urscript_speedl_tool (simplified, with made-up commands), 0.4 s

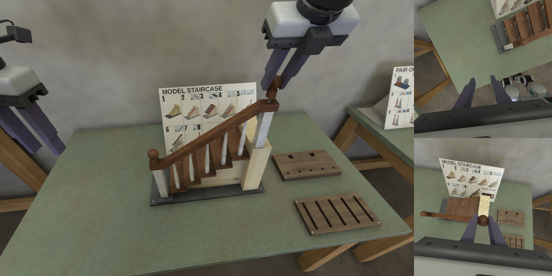R 154 198 398, -5 91 42, 99 0 13, 29. L -343 282 274, 0 100 0, 100 0 -10, 45. Base. Head 6 43. Camera 1359, 0 68 73, 100 0 0

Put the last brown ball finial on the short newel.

right: speedl(in_tool([-0.004, 0.000, 0.010, 0.00, 0.00, 0.00]), a=5)
right: rq_move(255)
left: speedl(in_tool([0.000, 0.000, 0.000, 0.00, 0.00, 0.00]), a=5)
left: rq_move(165)
set_base([0.000, 0.000, 0.000])
set_head([0.00, 0.00])
